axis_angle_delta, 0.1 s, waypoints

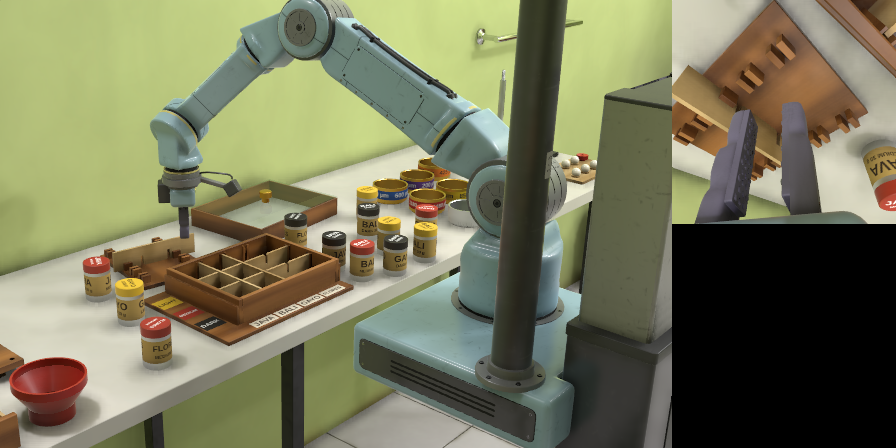R 665 122 843, 0 0 -100, -77 63 0, 18. Base. Camera -591 1124 1453, 62 -70 -35, -74 -67 1

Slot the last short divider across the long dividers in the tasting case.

position: 4.9 0.8 0.2; rotation: 0.00 0.01 1.00 17.4
base: 0.0 0.1 0.0
